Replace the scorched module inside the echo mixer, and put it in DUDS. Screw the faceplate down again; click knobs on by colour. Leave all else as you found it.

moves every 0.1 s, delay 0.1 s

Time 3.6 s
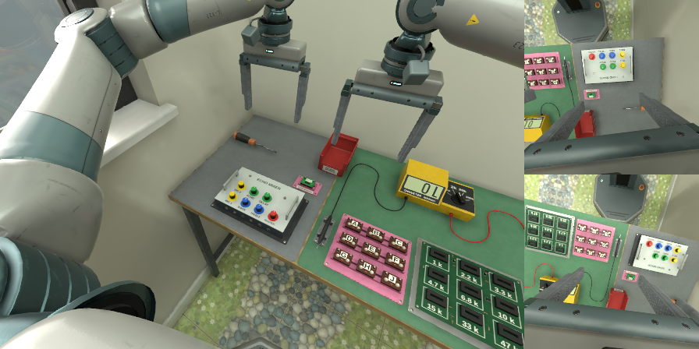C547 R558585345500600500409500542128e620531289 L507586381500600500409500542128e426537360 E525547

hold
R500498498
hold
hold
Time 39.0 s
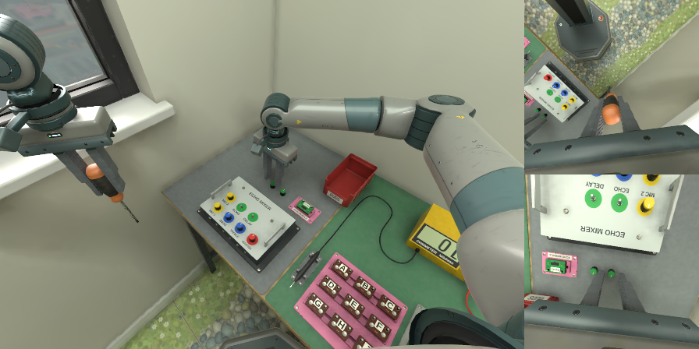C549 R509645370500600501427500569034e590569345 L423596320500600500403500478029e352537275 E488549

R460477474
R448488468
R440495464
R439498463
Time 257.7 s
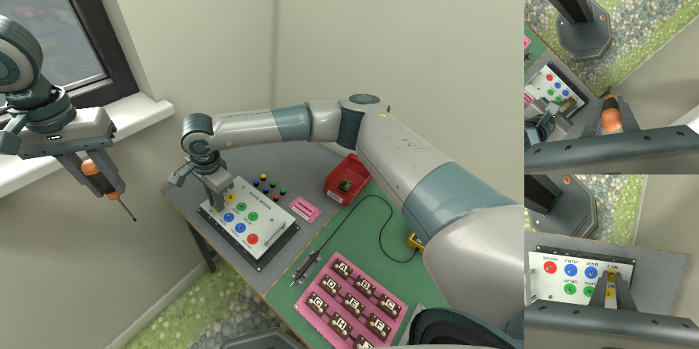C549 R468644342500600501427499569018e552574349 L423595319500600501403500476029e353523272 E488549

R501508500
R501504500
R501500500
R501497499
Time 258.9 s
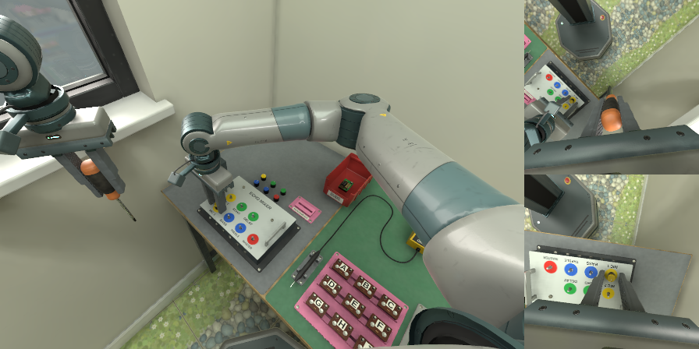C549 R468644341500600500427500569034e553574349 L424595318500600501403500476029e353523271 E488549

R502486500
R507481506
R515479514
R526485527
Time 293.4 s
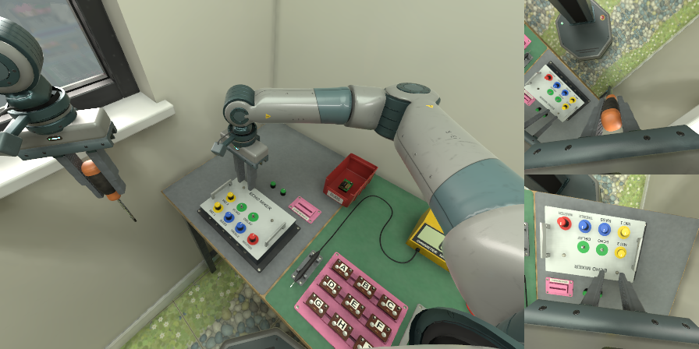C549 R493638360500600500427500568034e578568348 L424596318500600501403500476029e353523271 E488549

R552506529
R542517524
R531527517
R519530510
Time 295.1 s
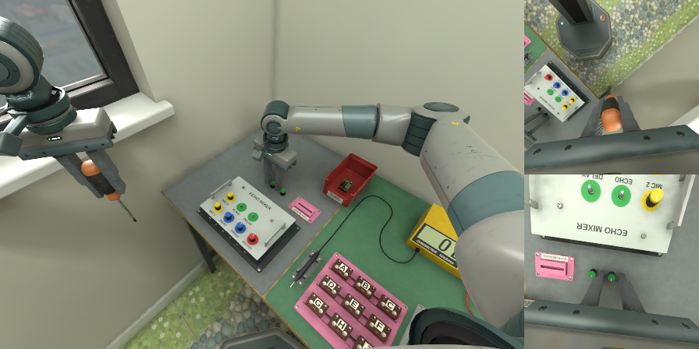C549 R510656370500600499427501568034e590576343 L423596318500600501403500476029e353523271 E488549

hold
R500499499500500500466
R500499499
hold
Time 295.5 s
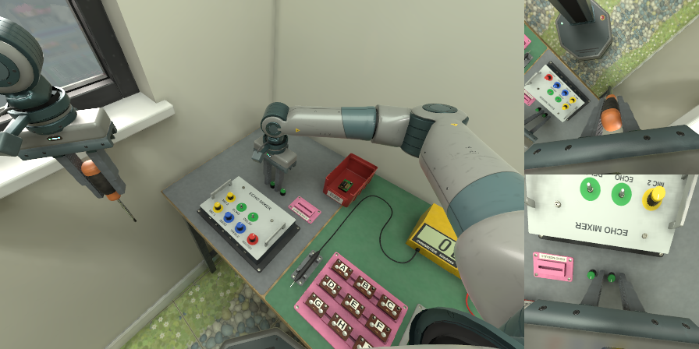C549 R509656370500600499427500568020e589576344 L423596318500600501403500476029e353523271 E488549

R501499499
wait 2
R501498499
R500492499
R500482499
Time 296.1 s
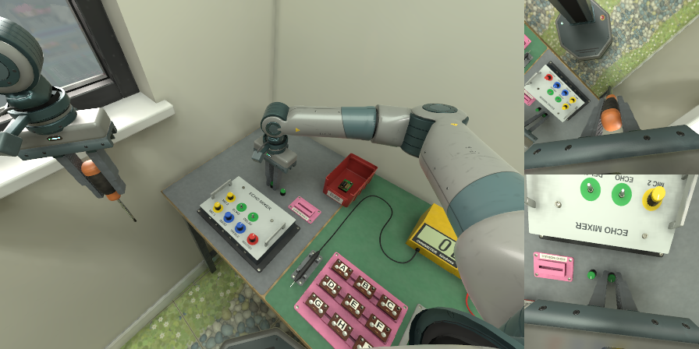C549 R510656370500600499427501568018e590576344 L423596318500600501403500476029e353523271 E488549

R500466499
R499453497
R493452489
R485459480
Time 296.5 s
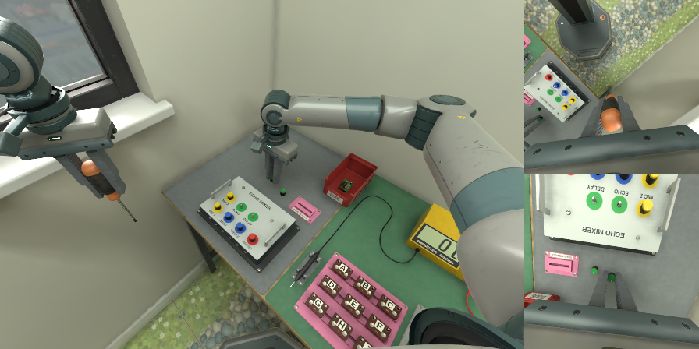C549 R509643369500600500427500568018e590570345 L423596318500600500403500476029e353523271 E488549

R473473467
R464485457
R457494450
R456498448e461504508
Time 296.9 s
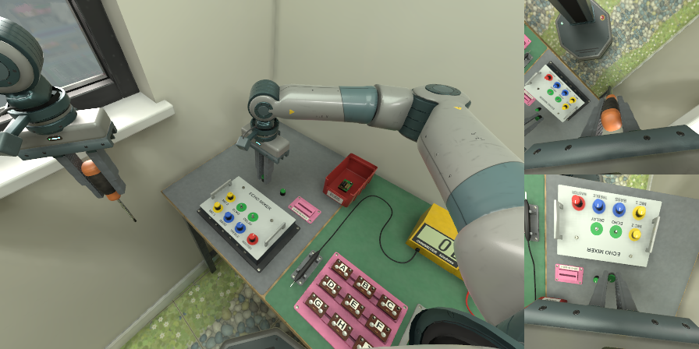C549 R499637357500600500427500568017e583568347 L423596318500600500403500476029e353523271 E488549

R460501452e461503507
R466504459e466505505
R477509471e476509502
R487513483
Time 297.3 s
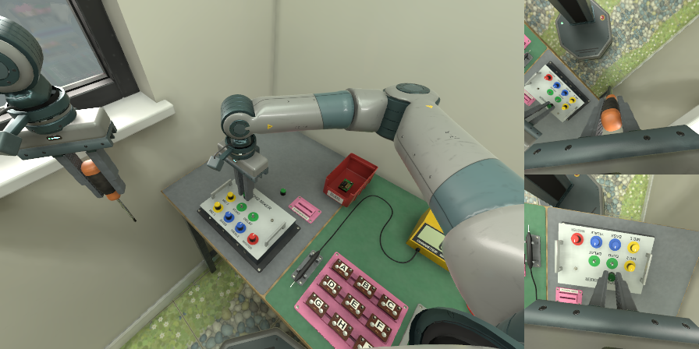C549 R487638344501600500427501568017e572569349 L424596318500600501403500476029e353523271 E488549

R495511492
hold
hold
hold
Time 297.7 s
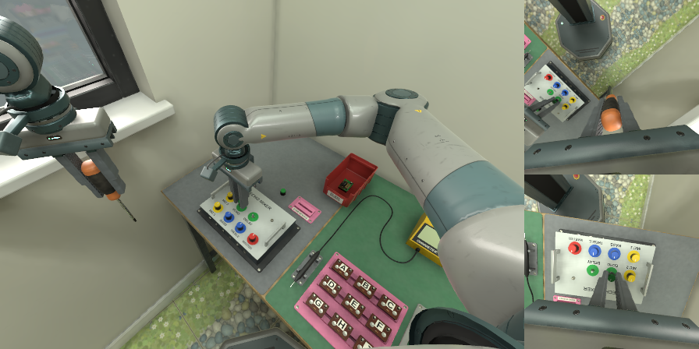C549 R485641342500600499427501568017e570571349 L424596318500600501403500476029e353523271 E488549

hold
R501499499500498500500
R501499499500494500500
R501499499501488500500
R501499500501483500500
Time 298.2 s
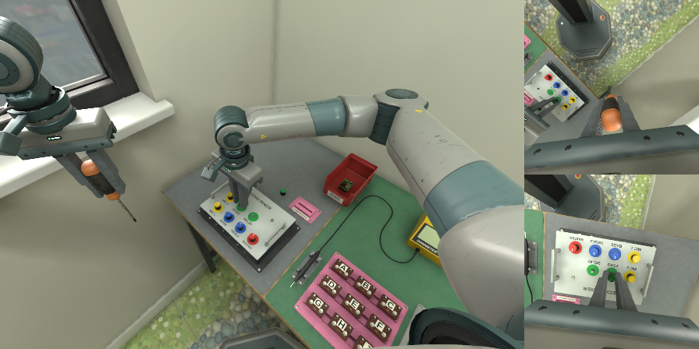C549 R485641342500600500423501564017e570571349 L424596318500600501403500476029e353523271 E488549

R501499500500479500500
R502499500500477500500
R502500500500477500500
R502500500500478500500
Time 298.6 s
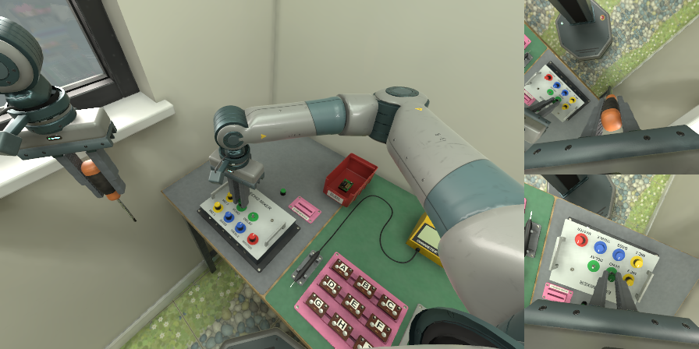C549 R485641342500600500410500544017e570570349 L424596318500600501403500476029e353523271 E488549

R501499499500482500500
R501499499500486500500
hold
hold
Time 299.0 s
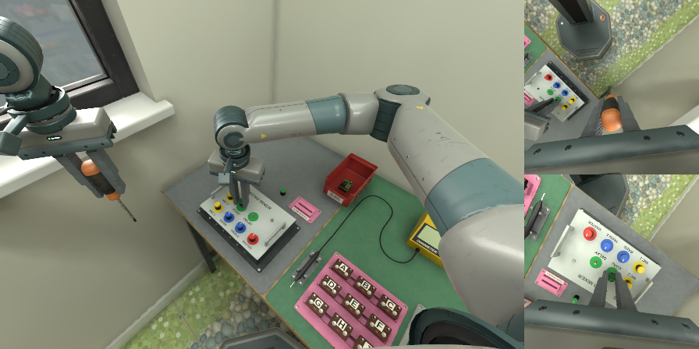C549 R486641342500600500404500527017e570569349 L424596318500600501403500476029e353523271 E488549

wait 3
R501501499
R500503499
R500505499
R500507499
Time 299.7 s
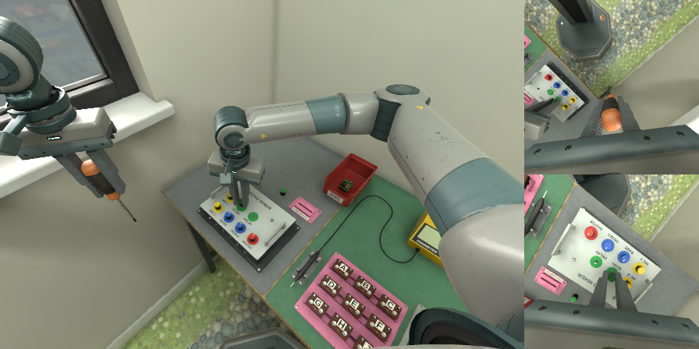C549 R485641342501600500404500526017e570569349 L423596318500600501403500476029e353523271 E488549

R501499499
hold
hold
hold
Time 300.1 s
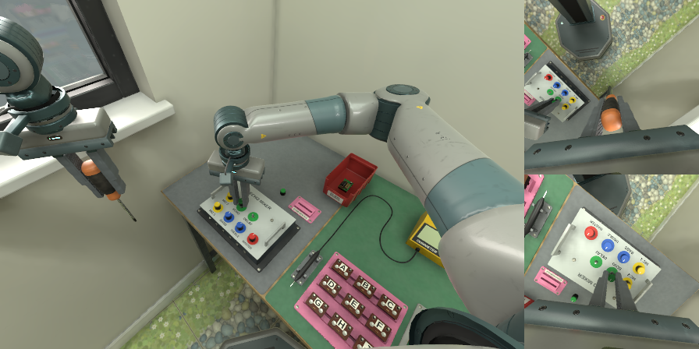C549 R486641342501600500404501526017e570569349 L424596318500600500403500476029e353523271 E488549

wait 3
R501499500
hold
R501500500
R501502499
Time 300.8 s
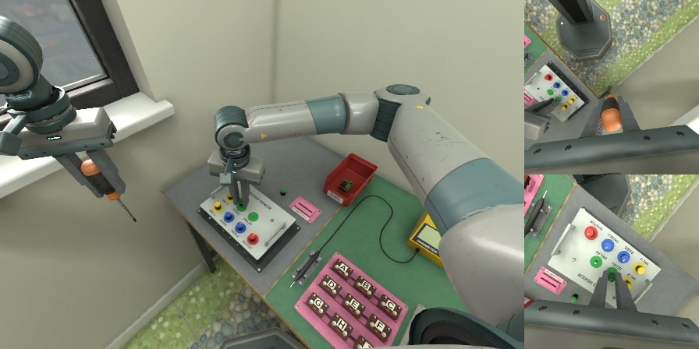C549 R486641342500600500404500526017e570569349 L424596318500600501403500476029e353523271 E488549

R501505499
R501507499
R501499499
hold
hold
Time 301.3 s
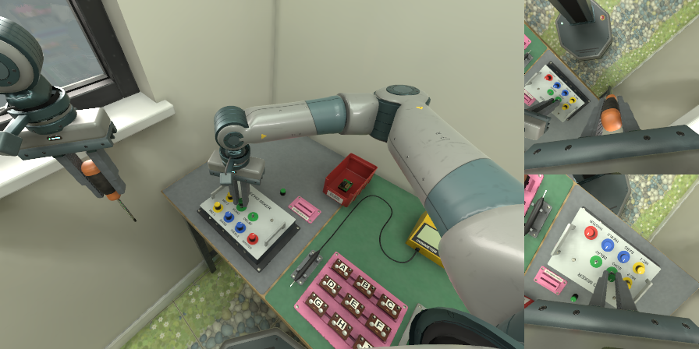C549 R485641343500600500404500526017e570569349 L423596319500600501403500476029e353523272 E488549

hold
hold
hold
hold
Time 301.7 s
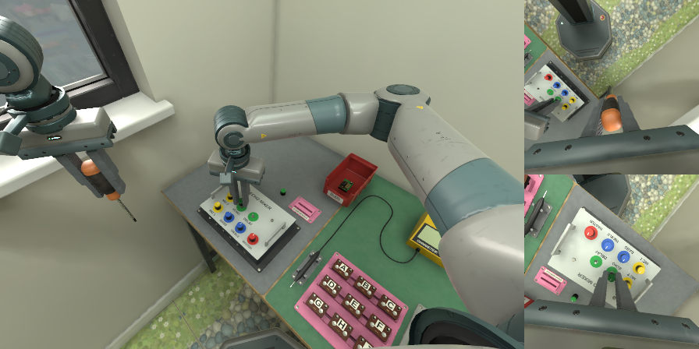C549 R486641342500600500404500526017e570569349 L424596318500600501403500476029e353523271 E488549

hold
R500498498
R500500497
R500502497
R500504498
R500506499
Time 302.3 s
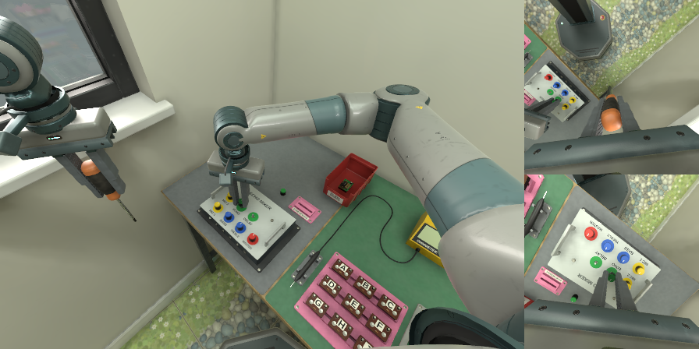C549 R485641342500600500404500526017e570570349 L424596318500600501403500476029e353523271 E488549

R501506500
R501506500
R501505500
hold
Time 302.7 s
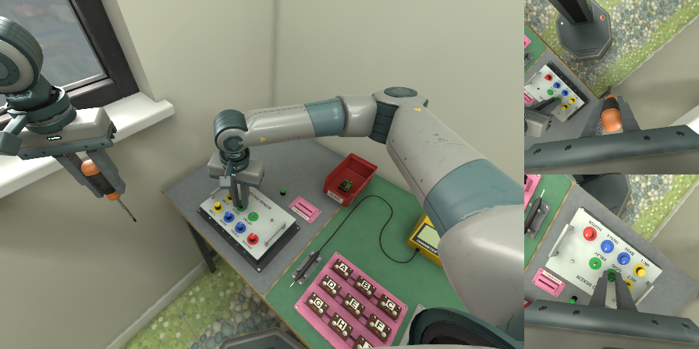C549 R485643342500600500404501526017e569571349 L424596318500600501403500476029e353523271 E488549

R501499499
hold
hold
hold
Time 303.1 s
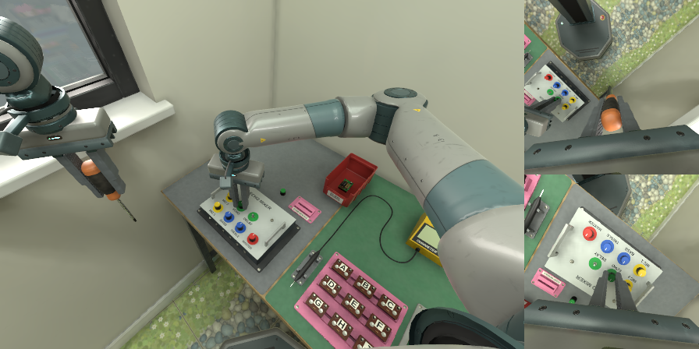C549 R485643342500600500404500526017e570571349 L424596318500600500403500476029e353523271 E488549

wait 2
R501504500
R501508500
R501512500
R501516500
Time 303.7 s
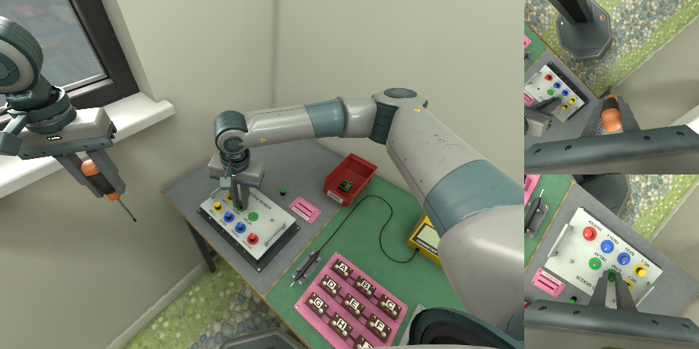C549 R485644342500600500404500526017e569571349 L423596319500600501403500476029e353523272 E488549

R501516501
R501515501
R501511501
R501506500
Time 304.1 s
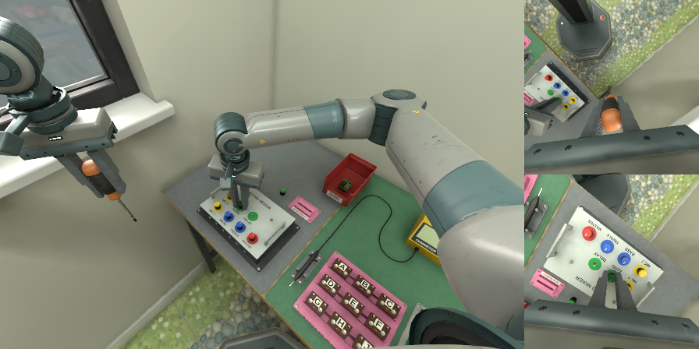C549 R485644343500600500404500526017e569572350 L423596319500600501403500476029e353523273 E488549

R501502500
R501499500
hold
hold
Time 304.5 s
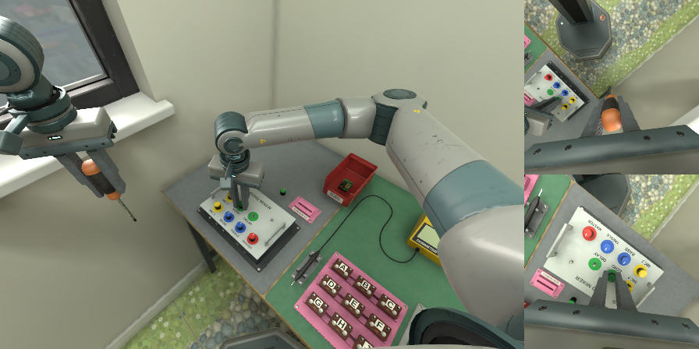C549 R485644342500600500404501526017e569571349 L423596319500600500403500476029e353523272 E488549

hold
R500500501500500500517
R500501501
hold
